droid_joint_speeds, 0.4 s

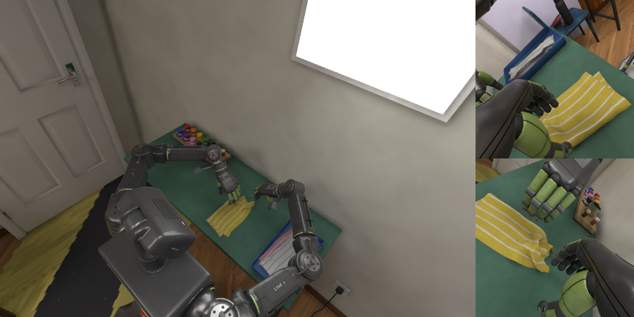R joints 80 19 -76 65 106 -68 -50, 552 0 87, 1 4 -100, 0 100 4, 58, tips 14 10 125, 21 83 125, 4 83 126, -13 83 121, -28 85 110. L joints 82 48 -83 95 115 -69 -56, 453 141 92, 0 0 -100, 13 99 0, 57, tips 15 -11 125, 21 -83 125, 4 -83 125, -13 -83 122, -28 -86 109. Torso joints 332. Base. Camera -64 -327 1076, 54 43 -72, 66 -75 5

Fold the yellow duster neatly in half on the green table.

[-0.07, 0.16, 0.11, 0.05, 0.08, -0.04, -0.13, 0.40, 0.000, 0.000, 0.000, 0.000, 0.000, 0.000, 0.000, 0.000, 0.000, 0.000, 0.000, 0.000, 0.000, 0.000, 0.000, -0.01, -0.25, 0.08, -0.66, 0.10, -0.33, -0.48, 0.40, 0.000, 0.000, 0.000, 0.000, 0.000, 0.000, 0.000, 0.000, 0.000, 0.000, 0.000, 0.000, 0.000, 0.000, 0.000, 0.000, 0.000, 0.000, 0.000]
